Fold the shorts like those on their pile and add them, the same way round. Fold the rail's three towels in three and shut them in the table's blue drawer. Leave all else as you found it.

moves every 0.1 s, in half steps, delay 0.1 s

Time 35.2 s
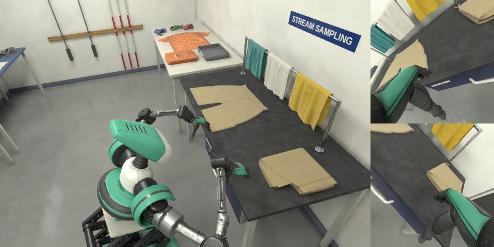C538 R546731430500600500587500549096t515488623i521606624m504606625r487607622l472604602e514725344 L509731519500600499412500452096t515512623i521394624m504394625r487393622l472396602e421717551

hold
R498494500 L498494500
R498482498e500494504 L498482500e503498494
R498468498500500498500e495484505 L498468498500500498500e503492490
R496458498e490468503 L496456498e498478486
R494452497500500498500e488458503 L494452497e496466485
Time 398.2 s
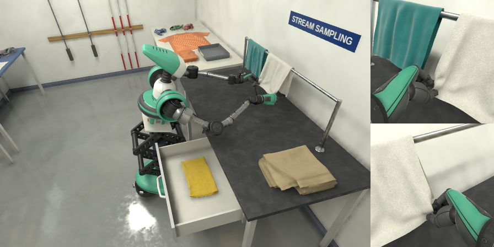C538 R643721597554545572584474453000t515536625i521550626m504549626r487547621l472549610e530727524 L629721649582545464450526418000t516462625i521446626m502448626r487453622l473451610e500704681

R493500491 L487498506
Lt505458476
hold
hold
hold
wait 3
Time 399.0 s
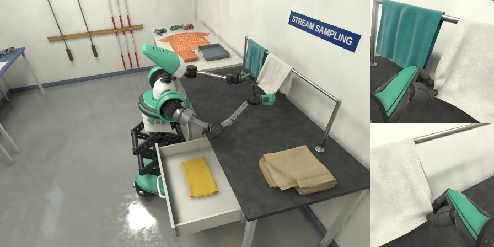C538 R641721596553545571584473454000t515536625i521550626m504549626r487547621l472549610e530728521 L626721649582545463449526418000t516462625i521446626m502448626r487453622l473451610e498705684

B497500500
B487500500
B474500500
B462500500
B452500500
B443500500
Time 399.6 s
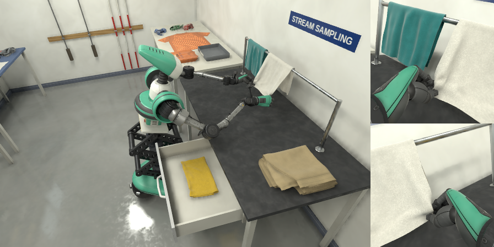C538 R632721594553545571585473454000t515536625i521550626m504549626r487547621l472549610e521728518 L618721647582545463449526418000t516462625i521446626m502449626r487453622l473451610e489705682

L497498508 B437500500
B434500500
B433500500
B436500500
B442500500
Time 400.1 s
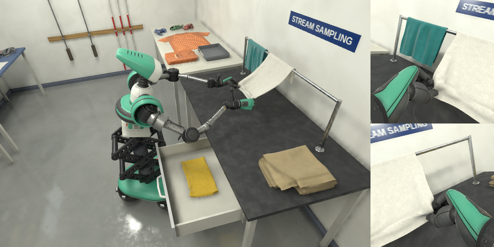C538 R600721585553545571584473454000t515536625i521550626m504549626r487547621l472549610e489728510 L586720639582545463449526418000t516462625i521446626m502449626r487453622l473451610e458705674

B450500500
B459500500
B471500500
B485500500
hold
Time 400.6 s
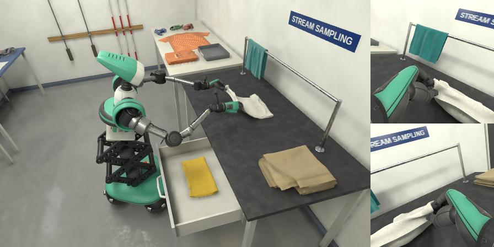C538 R576720579554545571584473454000t515536625i521550626m504549626r487547621l472549610e466728504 L562720632582544464449526418000t516462625i521446626m502449626r487453622l473451610e434705668

hold
hold
hold
R496494500 L496494500500500500500
R498500500500500500500 L498500500
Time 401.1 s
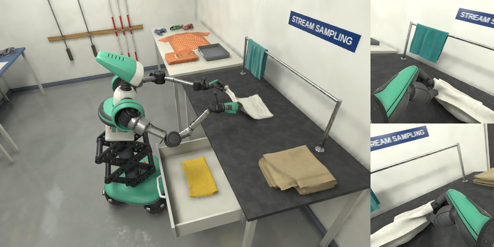C538 R576721579553545571585473454000t515536625i521550626m504549626r487547621l472549610e465728504 L561721632582545463449526418000t516462625i521446626m502449626r487453622l473451610e433705668

hold
L502500504
hold
hold
hold
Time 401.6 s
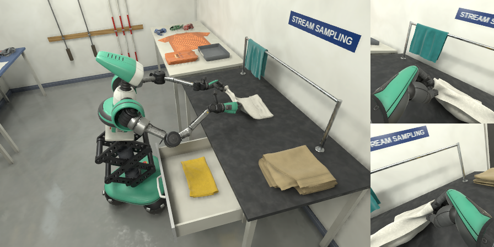C538 R576721579553545572585473454000t515536625i521550626m504549626r487547621l472549610e465728504 L561721632581545463449526418000t516462625i521446626m502449626r487453622l473451610e433705667

hold
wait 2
R495498495500500504500 L492498501500500504500
R487498494497500510500 L486500498497498510500
R481498494496500514500 L480500496496498514500
R477500493496500516500 L476500495496500516500
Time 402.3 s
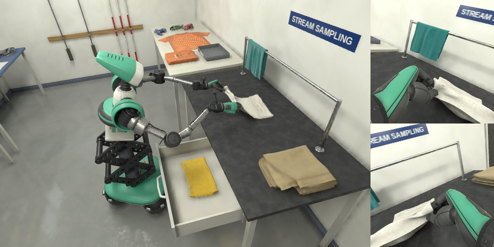C538 R574721579551548571586477454000t515536625i521550626m504549626r487547621l472549610e465727503 L559721631580548463448522418000t516462625i521446626m502449626r487453622l473451610e433704668

R473502491494500517500 L473502493496500518500
R471504492494500519500 L473504491496500520500
R469504490494500519500 L471506488496500520500
R467506490493500521500 L467508488495500522500e495480511
R465508490493498523500 L465510488495500524500
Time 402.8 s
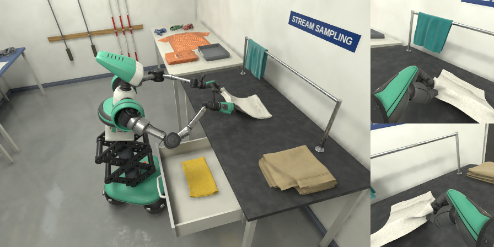C538 R566723577543559568588489454000t515536625i521550626m504549626r487547621l472549610e465726499 L552723629571558461445511417000t516462625i521447626m502448626r487453622l473451610e431701671

R465512490495498526500 L465510488493500525500
R463512491493500527500e503484490 L465514488493500527500
R463516491492500531500e507482493 L465516488492500529500
R463518489492500533500 L465520488492500533500
R463526485490500535500 L465526486492500535500
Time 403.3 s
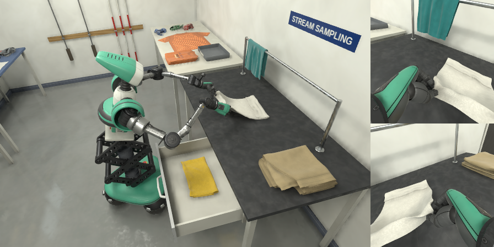C538 R556727574527571565589508454000t515536625i521550626m504549626r487547621l472549610e465723496 L542727625556571457445492417000t516462625i521447626m502448626r487453622l473451610e430698673

R465526486490498535500 L465528486490500535500
R465530488492498535500 L465530488490500535500
R463528487492500533500 L465530488492502535500
R463526487490500533500 L465526488492502533500e507494491
R463522487490498529500 L463522487492500529500e505494495
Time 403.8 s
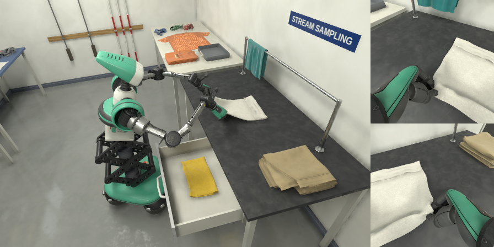C538 R546735570504581559583530453000t515536625i521550626m504549626r488547621l472549610e467721497 L532736622531581451451469418000t515462625i521447626m502449626r487453622l473451610e432697671

R463518489493498525500 L463516489493500523500e502498498
R463516489496500520500 L463516489496500520500e496502503
R465512492496500516500 L465512492496500516500
R465512492496500514500 L465512492496500514500t506457476i497527487m503514493
R467510490497500512500 L467510492497500512500
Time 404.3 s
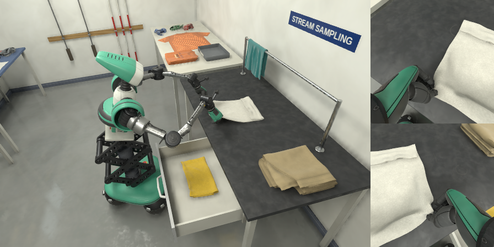C538 R536740568488583554576543451000t514536625i521550626m504549626r488547621l472549610e466721497 L522740619516583447458457420000t515462625i521447626m502449626r487453622l473451610e432697671

R471508492497500510500 L471508490497502510500
R473506493497500510500 L473506493497502510500
R477504493497500510500 L477504493497500508500t505457475
R480504496499500508500 L480504496499500508500
R488502499 L488502497
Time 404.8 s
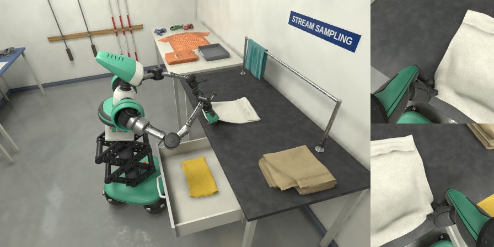C538 R529742565481583552572548450000t514536625i521550625m504549626r488547621l472549610e465723495 L515742617510583445462452421000t516462625i522447626m507447627r487453622l473451610e430698673

R494500499500498502500
hold
R500498498
hold
Rt506543477 Lt505458476
Rt504532485i498486493m500495495r499506501l499505500 Lt503469485i497517492m498509494r499495501l498495500
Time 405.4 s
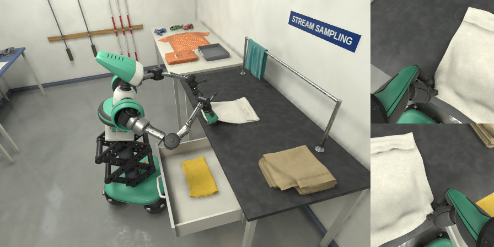C538 R527742565479583552572549451000t514536625i521550625m504549626r488547621l472549610e465723495 L514742617508583445462451421000t516462625i522447626m507447627r487453622l473451610e430698673

Rt502508496i500504499m500510500r500511501l498515501 Lt500494496i498499498m498493498r500489500l498486501
Rt500490500i499517500m500516500r499520500l500521500 L498500500498500500500t499512500i499486500m498484500r499480500l500483500
Rt500486500i495518500m501514499r500516500l501515500 Lt499516500i499486499m499486499r500485500l501486500
Rt501485500i497517499m500512499r501511499l501507499 Lt500517501i499485499m499487499r501491499l501493499
Rt500494500i498507500m500506500l501503499 L500498500t500507500i499494499m500496499r501495500l501494499
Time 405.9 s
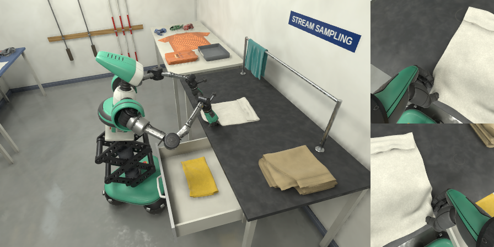C538 R527742565479583552572549451024t515527624i522566625m504565625r487567622l472569610e465723495 L514743617508583444462451422025t515473625i522434626m504433626r487434622l472433610e430699673

Rt500499500i500501500 Lt500501500i500499500
Rr500501500 Lt500498500r500498500l500497500
Rt500501500 Lm500501500
hold
L498498502
R500498498
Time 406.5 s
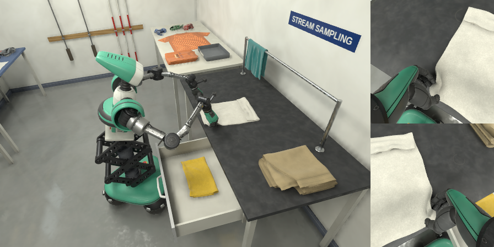C538 R527742565479583552572549451031t515524624i521569625m504570625r488570621l472571609e465723495 L514742617508583444462451422030t515476625i521431625m504431625r488430621l472428609e430699673

R500498498500502500500
R500498496 L500500502
L500498504
R501498494 L497498508
R502498486 L494496513
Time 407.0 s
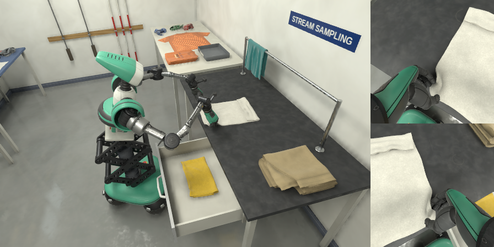C538 R528742565479583552571549450031t515524624i521569625m504570625r488570621l472571609e465723494 L514742617508583444462451422030t515476625i521431625m504431625r488430621l472428609e430699673

R503496476 L491496523
R506494468 L488496533
R506494465 L485494537
R506492466498498500500 L488492531500502500500
R503490476498494498500 L493488521502506498500
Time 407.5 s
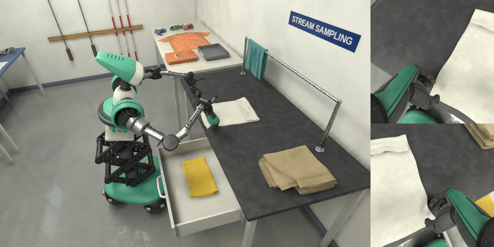C538 R529741557479583552571549450030t515524624i521569625m504570625r488570621l472571609e463722491 L511741625508583444462451422030t515476625i521431625m504431625r488430621l472428609e426699677

R506484487495486491500 L501484510509516495500e497484506
R508476497492476485500e503482488 L508476503515526492500
R514468502488470480500 L514468500519532490500
R518460504488470480500 L520462500520532488500
R521458507490470481500 L524458503518532488500
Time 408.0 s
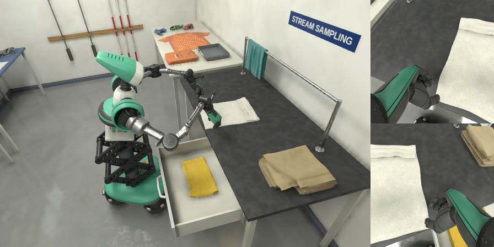C538 R532736555480588542584537461030t515524624i521569625m504570625r488570621l472571609e464719488 L513736627503588453444462426030t515476625i521431625m504431625r488430621l472428609e425695679

R523458507490470481500 L524458503518532488500
R521462507490470483500 L524458501518532488500
R519464506490470483500 L522464499518530488500
R517468508490472483500 L522468499517530490500
R517472510490474483500 L521472496517528490500
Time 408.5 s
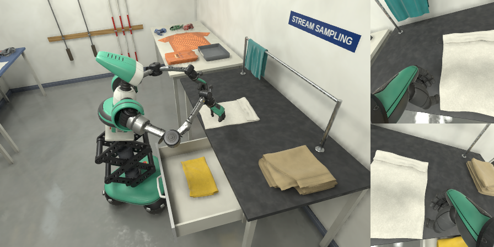C538 R538726556485595529597520484030t515524624i521569625m504570625r488570621l472571609e467713490 L519726628501594467422480441030t515476625i521431625m504431625r488430621l472428609e427690676

R514474514492476483500 L523474495515526490500
R512476516492476485500 L521476490513526490500
R512478516494478485500 L522478489513526492500
R512480516494478487500 L522478489513522492500
R512480518494480487500 L522480487513522492500e510486487
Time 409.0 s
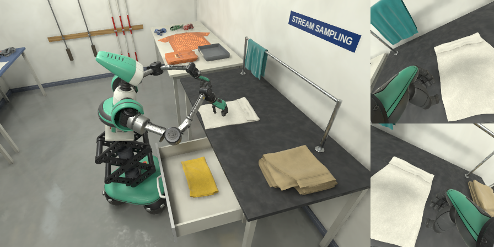C538 R542720559493598519600506504030t515524624i521569625m504570625r488570621l472571609e469710492 L525720626502598479409493460030t515476625i521431625m504431625r488430621l472428609e430688674

R510482517494482487500 L520482484511520491500e507486489
R508484517494482487500 L520484486509518493500
R506486515495484489500 L518488488509516493500
R508488515495486491500 L515488490509516493500
R507490511497488494500 L513490492509514495500
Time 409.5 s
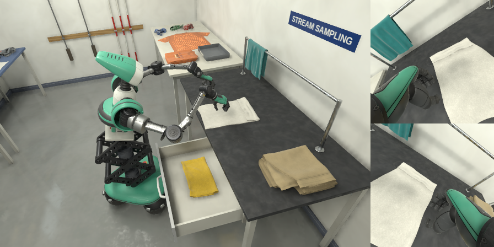C538 R544716563501599513598496520030t515524624i521569625m504570625r488570621l472571609e470708494 L530716623506599488403503476030t515476625i521431625m504431625r488430621l472428609e433685670

R503494506
R500496502500498498500 L502498496
hold
hold
R505510505t500497500i500503500m500503500r500504500l500504500 L506510501t500503500i500498500m500497500r500497500l500497500
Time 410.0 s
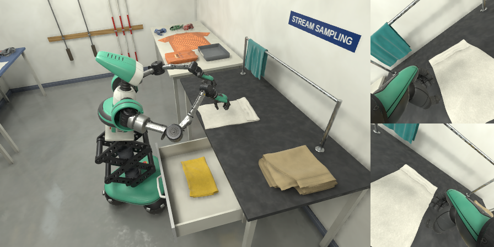C538 R545715565503599512597494525030t515524624i521569625m504570625r488570621l472571609e471707495 L532715622507599491402505480030t515476625i521431625m504431625r488430621l472428609e434685669

R511522507t500493500i500507500m500507500r500507500l500507500 L516520502500502500500t500507500i500493500m500493500r500493500l500493500
R517534510498502502500m500506500 L524532503
R519538510 L528536501500502502500
R521540513500502502500 L528542501500502502500
R521544511500502502500 L528542501
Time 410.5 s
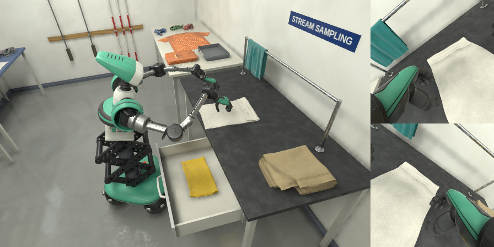C538 R549722567502599511597496524044t515517624i521576625m504576626r488577621l472578609e471709498 L537722623505599490402504482043t515482625i521424625m504424625r488424622l472421609e436687666

R519546510500502502500 L526546503500502500500
R515548510 L524546503500504502500
R513548508500502500500 L520548502
R511546505e500510504 L514546502500502500500e507514489
R508544503 L510544501
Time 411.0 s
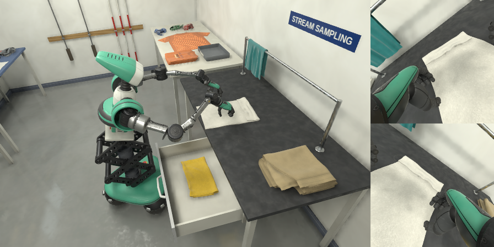C538 R553734569500599511597497522044t515517624i521576625m504576626r488577621l472578609e471713502 L543734623504599490401502484044t515482625i521424625m504424625r488423622l472421609e439693661

R506542503500500500500 L508540501
R504538502 L506538501
R504534502 L506532501
R502528500 L504528500
R500522500 L502522500
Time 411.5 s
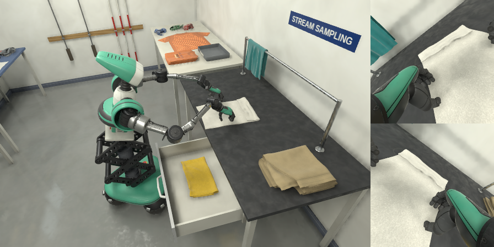C538 R555745570500599511597498522044t515517624i521576625m504576626r488577621l472578609e470716502 L545745623504599490401502484044t515482625i521424625m504424625r488423622l472421609e440697659

R500512500
L498504500
hold
hold
R498500500 L500500500
R498504500 L500502500
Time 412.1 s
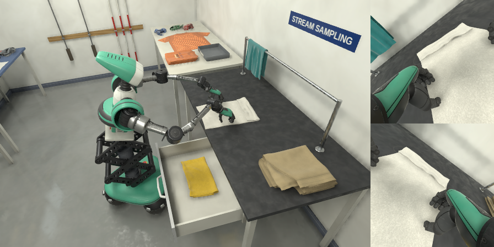C538 R555747570500599511597497522044t515517624i521576625m504576626r488577621l472578609e470717502 L545747623504599490401503484044t515482625i521424625m504424625r488423622l472421609e440698659

R500506500 L500506500
R500506500 L500506500
R498506500 L500506498
R498506500 L500504498
R500506500 L498506498
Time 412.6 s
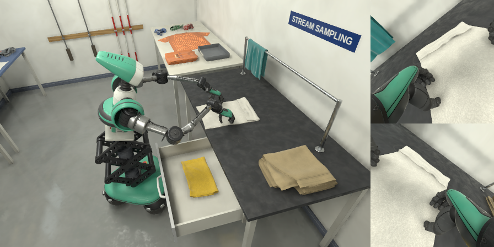C538 R555749570500599511597497522044t515517624i521576625m504576625r488577621l472578609e469718502 L545748623504599490401502484044t515482625i521424625m504424625r488423622l472421609e440699658

R500508502 L498506500
R500510502 L500508500
Lt500501500
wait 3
Rt500505500i500496500m500495500r500495500l500494500 Lt500495500i500505500m500505500r500505500l500505500
hold
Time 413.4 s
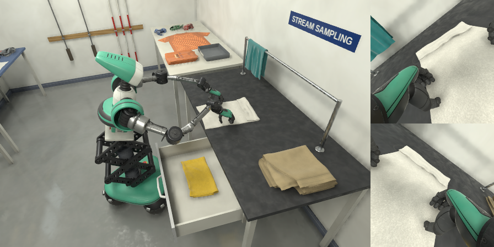C538 R555749570501599511597497522044t515517624i521576625m504576625r488577621l472578609e469718502 L545749623504599490401503484044t515482624i521424625m504424625r488423622l472421609e440700658

Rt500505500i500496500l500495500 L500508500i500505500r500505500l500505500
Rt500504500i500496500m500496500r500496500l500495500 Lt500496500i500505500m500504500r500505500l500505500
Rt500504500i500496500m500496500r500496500l500495500 Lt500496500i500505500m500504500r500505500l500505500
Rt500504500i500496500m500496500r500496500l500495500 Lt500496500i500506500m500504501r500505500l500505500
Rt500504500i500496500m500496500r500496500l500495500 Lt500495500i500506500m500504501r500505500l500505500
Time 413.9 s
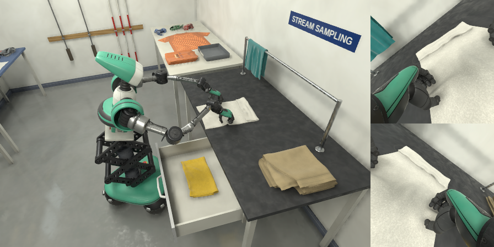C538 R555749570501599511597497522033t515522624i521570625m504570625r488570621l472569609e469718502 L545749623504599490401503484032t515478624i521431626m504430625r488431622l472430609e440700658

Rt500504500i500496500m500496501r500496500l500495500 Lt500495500i500506500m500505500r500505500l500505500
Rt500505500i500496500m500496501r500496500l501495500 Lt500495500i500506500m500505500r500505500l500505500
Rt500505500i500496500m500496500r500496500l501495500 L502510500t500495500i500506500m500505500r500505500l500505500
Rt500505500i500496500m500495500r500496500l500495500 Lt500494500i500506500m500505500r500505500l500505500
Rt500505500i500495500m500496500r500496500l500495500 Lt500494500i500507500m500505500r500505500l501506500
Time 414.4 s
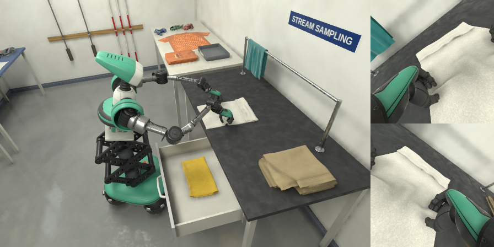C538 R555749570501599511597497522022t515527624i521564625m504564625r488564621l473561609e469718503 L545749623505599490401503484019t515473625i521440626m504437625r488439622l472437609e440700658

R500510500t500505500i500495500m500496500r500496500l500495500 Lt500494499i500507499m500505500r500505500l501506500
Rt500505500i500495500m500496501r500496500l500495500 Lt500494499i500507499m500505500r500505500l500506500
R502510498t500506500i500495500m500496501r500496500l500495500 Lt500493500i500507499m500505500r500505500l500505500
Rt500507500i500495500m500496501r500496500l500495500 Lt500499500m500503500r500505500l500505500
Rt500506499i500494500m500499500r500496500l500495500 Lt501482494i498510496m500505497r500506500l500504500
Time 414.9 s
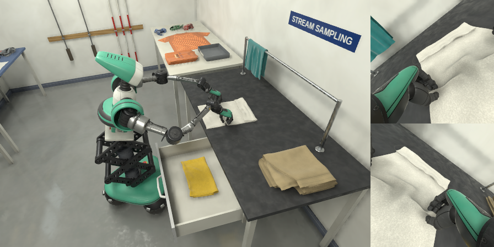C538 R555749570501599511597497522011t515531625i521557626m504558625r488557621l472553609e469718502 L545749623505599490401503484008t515468625i522448626m504443626r488447622l472446609e440700658

Rt500503499i500493500m500501500r500496500 L500510500t503466485i497518492m501511495l500503500
Ri500493499r500496500 Lt505455476i497523488m501514494
R500510498t501512497i499494497m500498499r500495500l501502500 Lm501509496
Rt502528490i498486494m500494498
Rt505541481i498479490m500490496 Lt505457477m500507497
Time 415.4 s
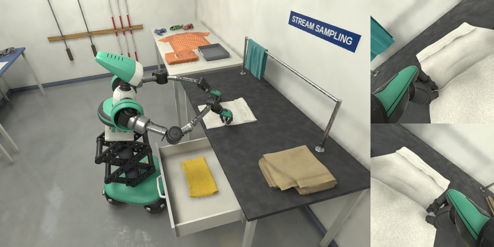C538 R555749570501599511597497522008t515532625i522553626m504557625r488552622l472549609e469718502 L545749623504599490401503484000t516466625i521451625m505451623r487452622l472451609e440700658

Rt506543476i498477488m500490496
Ri499476488r500499500l500499500 Lt505457477
Rt506541477r500499500 L500510502i497525487
Ri498476488r500499500 Lt505457477m500508496
Rt506541477
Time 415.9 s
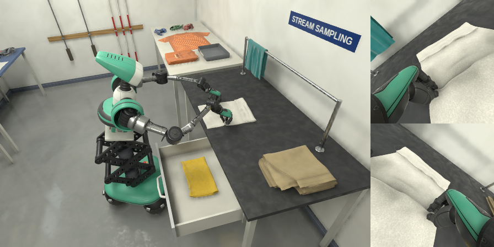C538 R555749570501599511597497522001t515537624i520552626m503554623r488548622l473550609e469718502 L545749623505599490401503485000t516465625i521450626m504451623r487453622l472451609e440700658

Rr500499500
R502510500m501491497 Lt505456476
hold
Rm501491496l500499500
hold
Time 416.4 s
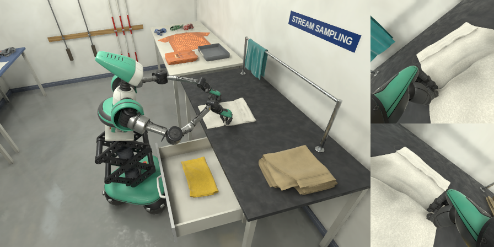C538 R555749570501599511597497522000t515537625i521552626m503553624r488547622l473549609e469718502 L545749623505599490401503485000t516465625i521450626m503451623r487453622l472451609e440700658

hold
Rt506542476
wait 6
R500502498 L500500500
R500492498 L500492500
R500480498 L500480500
R498470498500500502500i497475488 L498468500
R496462500 L494460499
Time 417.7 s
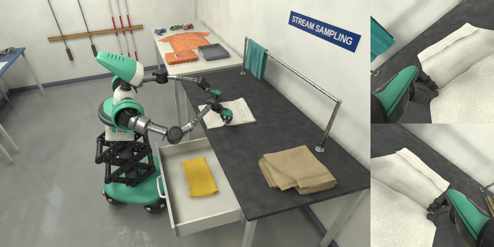C538 R555747570500599510597498522000t515538624i521552626m503553624r488547622l473549609e470718502 L545746623504599490401503484000t516465625i521449626m503451623r488453622l472451609e440699659

R496458500 L494460499500500502500
R498458500m502491496 L496460502
R498460498 L496460500
R498462500 L496462500
R498466500500502502500 L496466500
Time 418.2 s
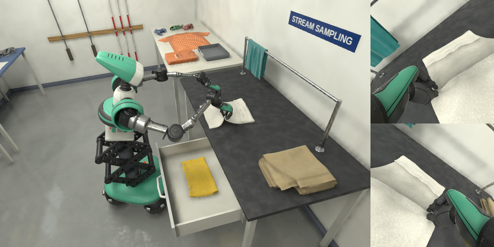C538 R554736570500599511597498522000t515537625i522551626m505553624r488547622l473549609e471714503 L544736623503599490401502484000t516465625i521449626m503451623r488453622l472451609e440695659

R498472500 L496470500
R498476500 L496478500
R498486500 L498488500
hold
L500498500
